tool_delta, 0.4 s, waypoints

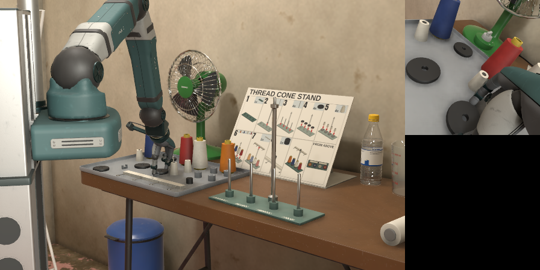R -140 475 1903, -16 98 10, 53 0 85, 34, tips 16 13 124, 16 79 125, 6 44 67. Base. Camera 1233, 0 19 98, 100 0 0

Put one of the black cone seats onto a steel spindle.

R501500496500500500484t500505500i500495499m500500500 B500500500
